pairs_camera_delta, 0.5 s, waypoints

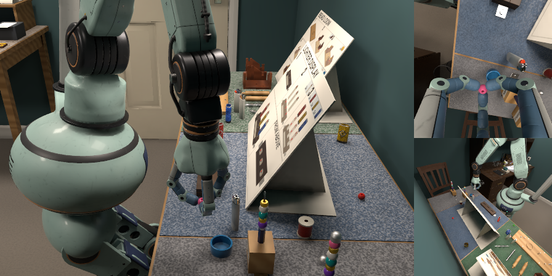R -9 124 732, 1 88 47, 96 13 -26, 12, tips 0 -14 132, 12 7 132, -12 7 131. Base. Camera 548, 0 -88 -47

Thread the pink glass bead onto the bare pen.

position x=+73 y=-53 z=-66 rotation rx=+0.2 ry=+0.0 rz=+0.0 grip=-12 thumb thumb_x=+0 thumb_y=+1 thumb_z=-1 index index_x=-3 index_y=-1 index_z=-2 middle middle_x=+4 middle_y=-1 middle_z=-2 | base forward=+0 left=+0 turn_left=+0.0
